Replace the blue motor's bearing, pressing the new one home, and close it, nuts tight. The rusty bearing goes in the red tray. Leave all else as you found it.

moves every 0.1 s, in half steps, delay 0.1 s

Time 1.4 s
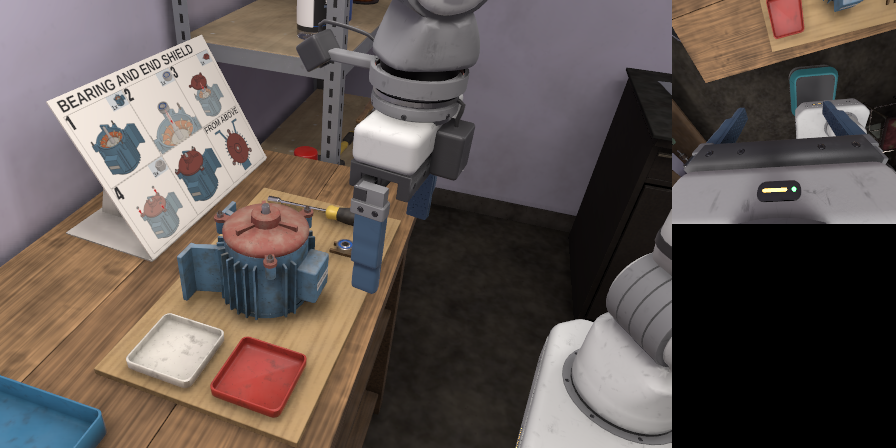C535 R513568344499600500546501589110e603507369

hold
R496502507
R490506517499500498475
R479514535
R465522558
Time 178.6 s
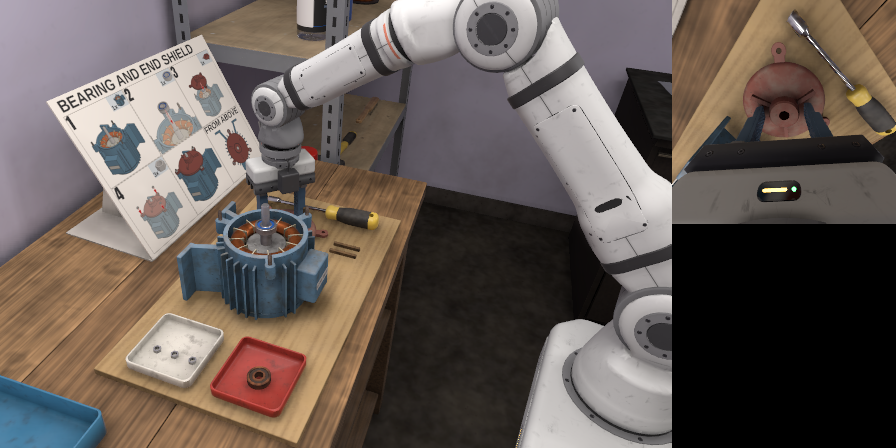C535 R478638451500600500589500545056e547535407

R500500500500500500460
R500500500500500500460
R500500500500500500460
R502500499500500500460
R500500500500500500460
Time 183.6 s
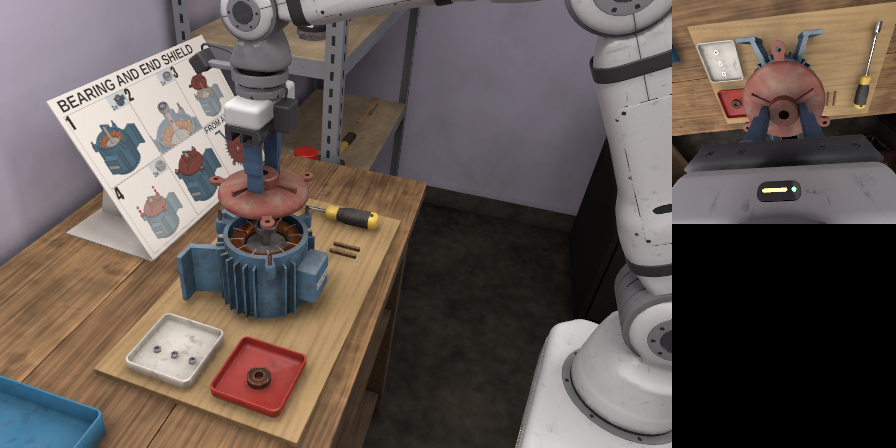C535 R476594411500600500534500594042e563517383

R504522499
R503526497
R501528498
R502526499
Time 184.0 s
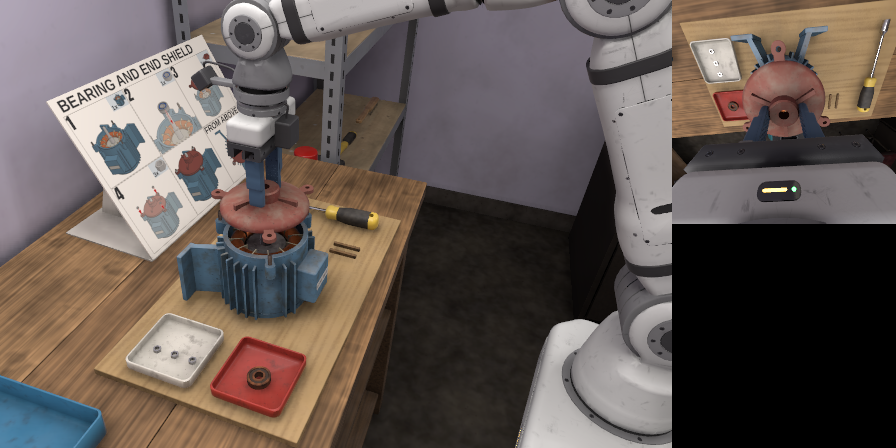C535 R477600411500600500534500594042e562518383

R502520499
R504514499
R502504499
R502500499
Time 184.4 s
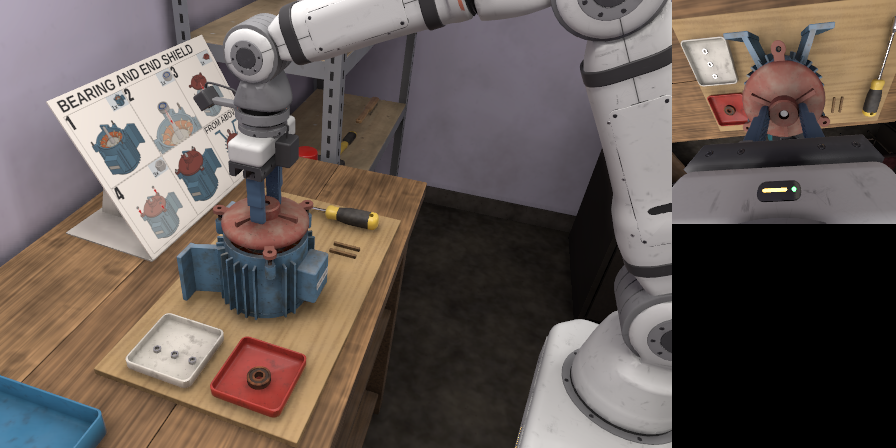C535 R477606411500600500534500594042e561519384

hold
hold
R502490499
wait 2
R502494499
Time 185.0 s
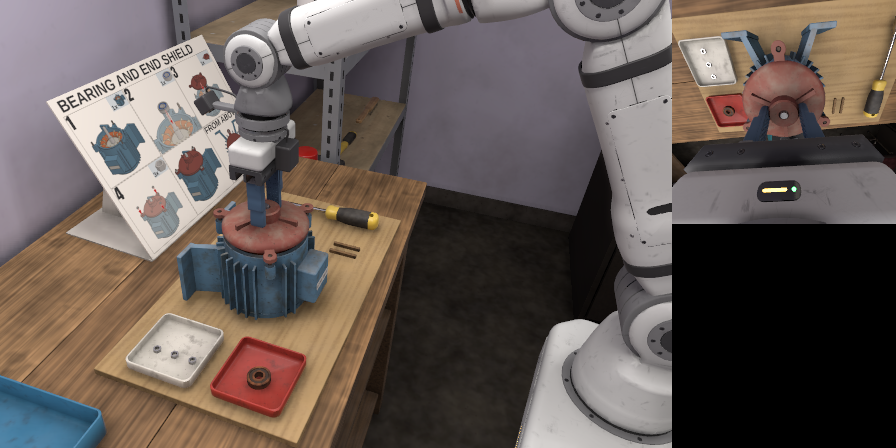C535 R477607411500600500534500594042e560519384

R502496499
R502502499
R502504499
R502502499
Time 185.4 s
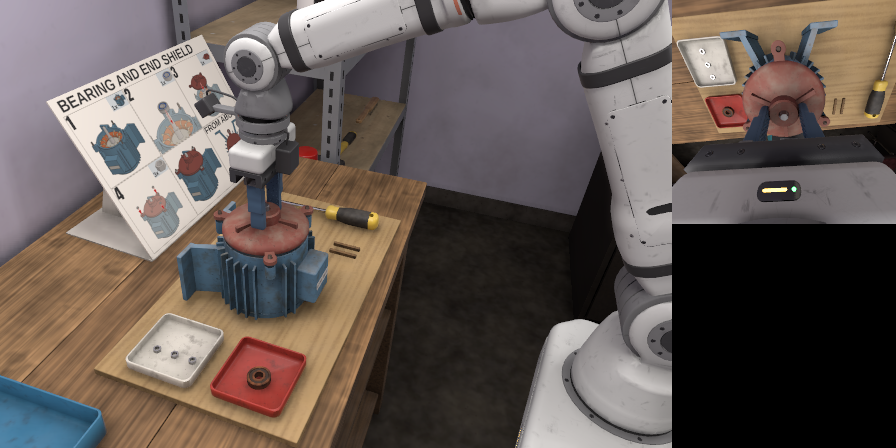C535 R477609411500600500534500594042e560519384

R502498499
hold
hold
R502500499500500500512
hold
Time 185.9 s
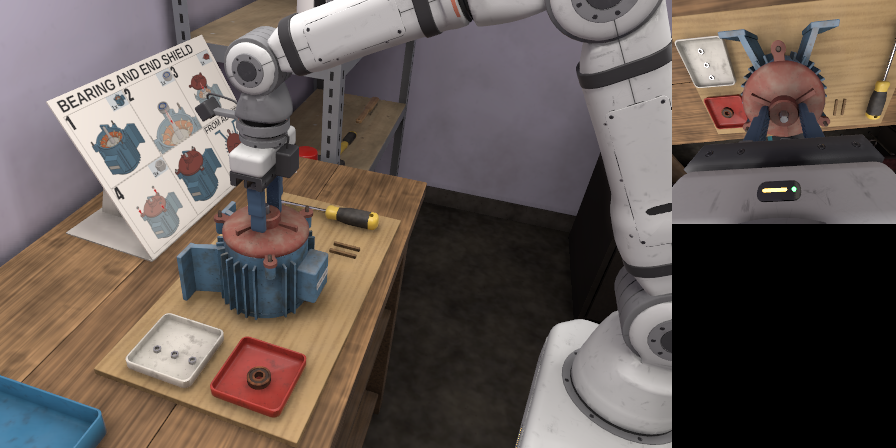C535 R477609411500600500534500594042e560519384

R502498499
hold
hold
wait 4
R500500500
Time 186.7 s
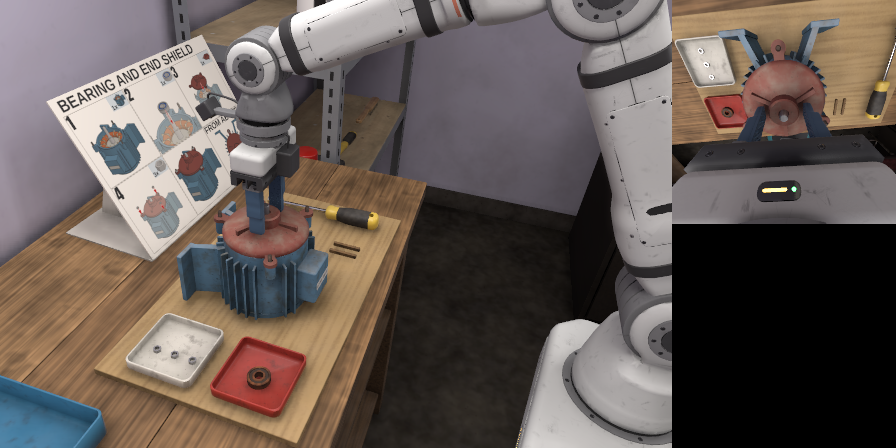C535 R477609411500600500534500594054e560519384

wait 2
R500486500
R500466500
R498434499
R496410493500500500465
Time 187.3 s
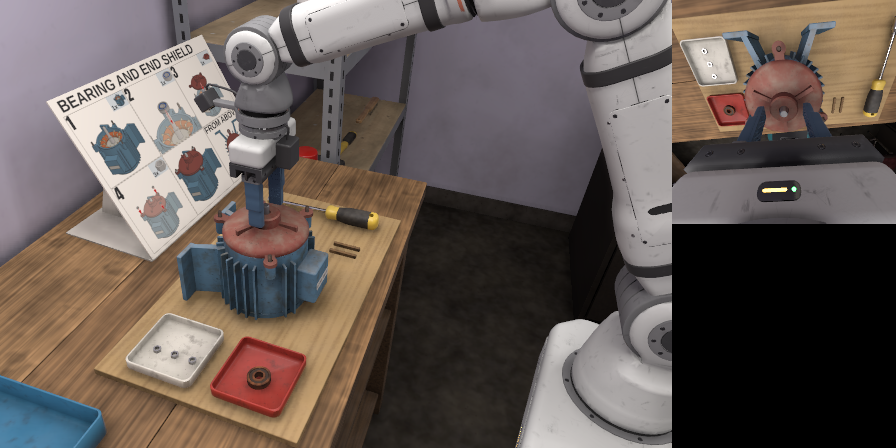C535 R477605411500600500534500594054e560519384

R488406481
R479422464
R468468445
R457514429
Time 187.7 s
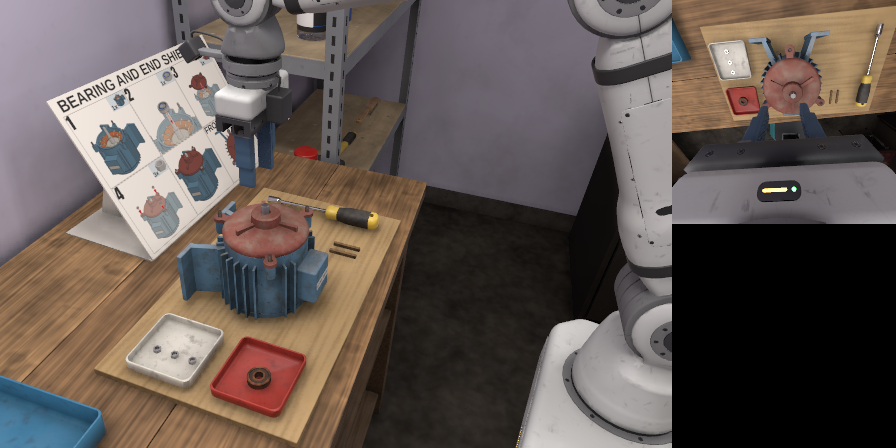C535 R474587406500600500534500594040e563517382

R453556422
R455582421
R458598425
R461604430
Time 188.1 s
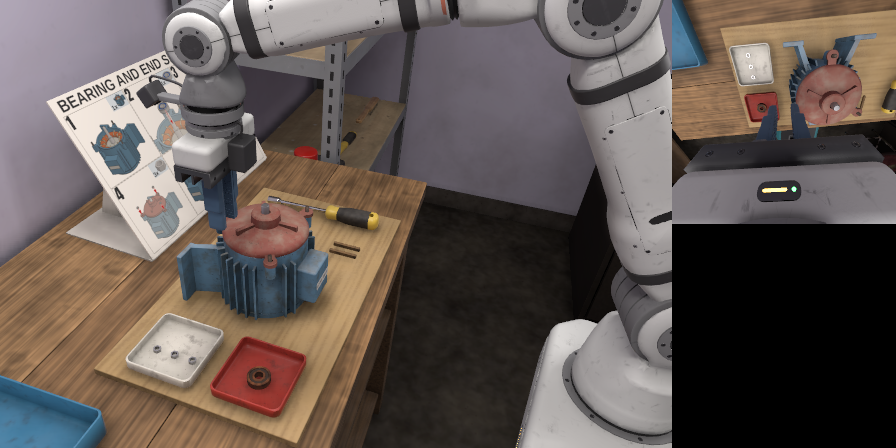C535 R464600390500600500534500594019e555521377

R465608437
R469610442
R474608451
R479598462
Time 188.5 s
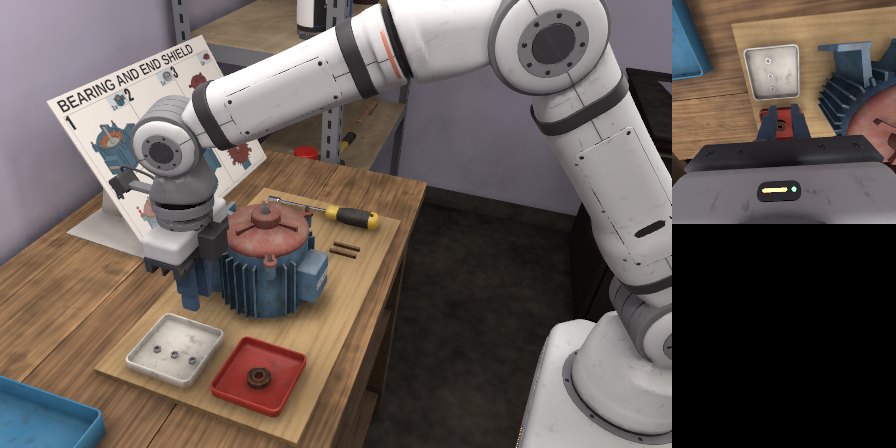C535 R457622377500600500534500594019e544528373

R488572479
R495546491
R499522498
hold
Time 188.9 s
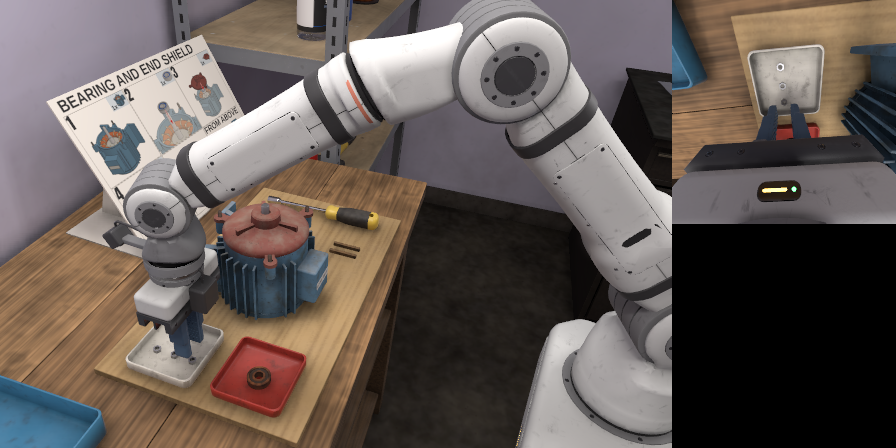C535 R454636373500600500534500594019e536534371

hold
hold
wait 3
R500506500
R500516500
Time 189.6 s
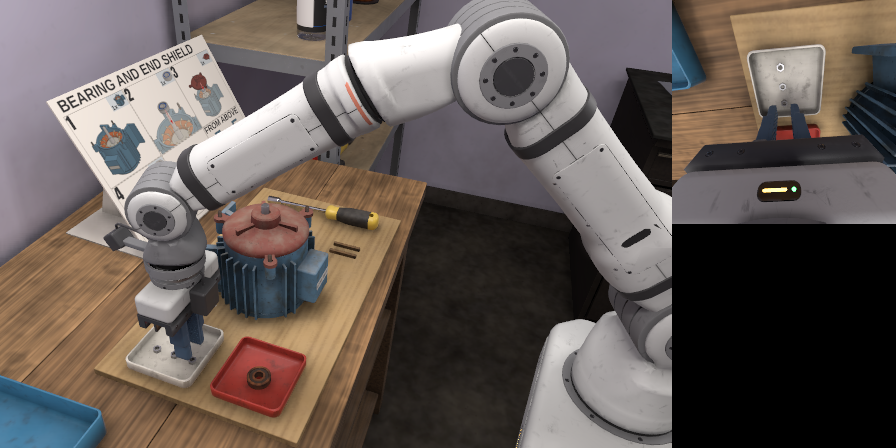C535 R454637373500600500534500594019e536535371

R501526502
R501532502
R500524500
R502512499
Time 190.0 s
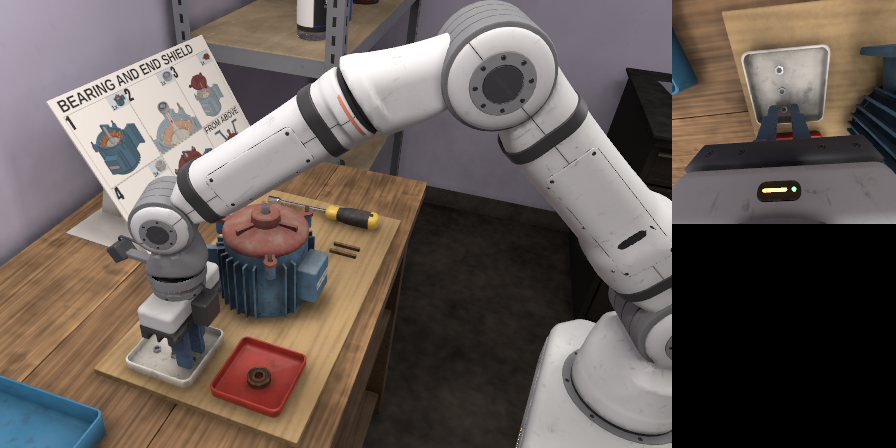C535 R454642373500600500534500594019e534537371

R502502499
hold
R500500500500498500481
hold
hold
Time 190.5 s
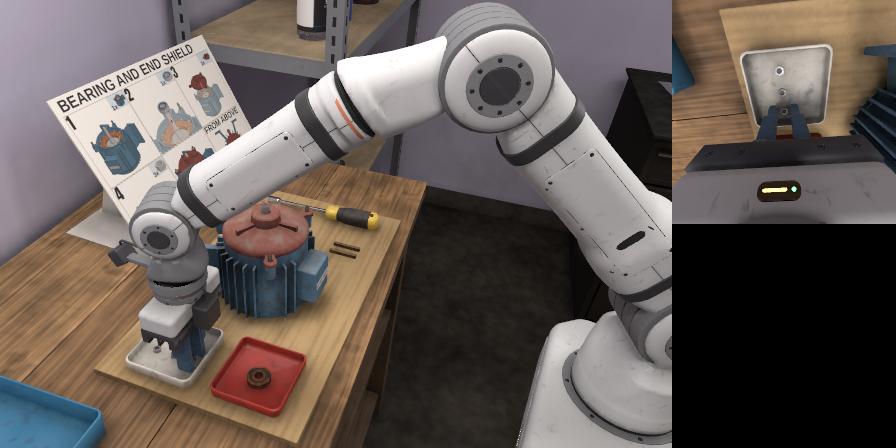C535 R454643373500600500533500594019e534537371

hold
hold
hold
hold
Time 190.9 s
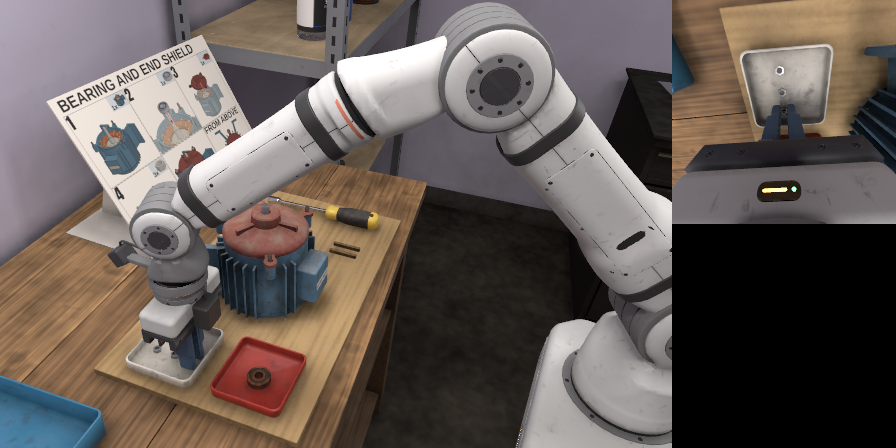C535 R454643373500600500533500594009e534537371

hold
R500484500500498500500
R500468500500490500500
R502450501500462500500
R505440505500430500500
